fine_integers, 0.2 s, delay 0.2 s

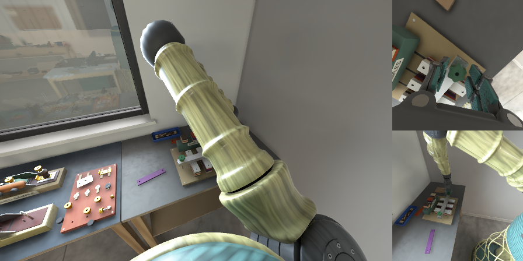R 570 -558 112, 1 -1 -100, -99 -15 -1, 47. Base. Camera 122 -48 757, 65 -43 -63, -55 -83 0
56961,-55800,11162,23768,-20516,177,4693,0,0,0

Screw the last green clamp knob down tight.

56907,-55731,11318,23616,-20657,22,5024,11,0,1
